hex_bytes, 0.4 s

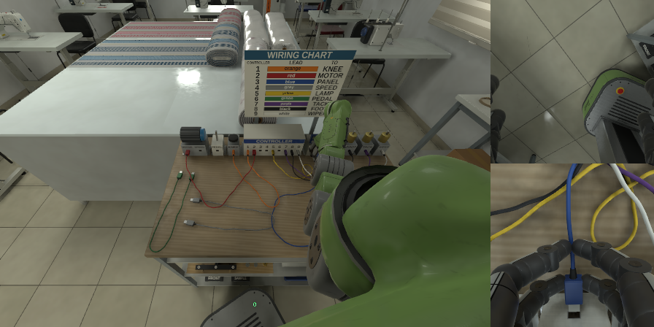R 348 671 597, -1 100 -6, -100 -1 0, 0, tips 18 -8 148, 18 7 148, -18 14 146, -18 -13 146. L -566 693 -97, 0 100 0, 61 0 79, 126, tips 18 74 147, 18 -74 147, -18 -74 147, -18 74 147. Base. Head -30 50. Camera 719, 0 76 64, 100 0 0

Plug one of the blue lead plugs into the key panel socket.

78D7FD7FB800800800FFF800800800800800800800800800800800800800800800800800800000800800800800800800800800800800800800800800800800800
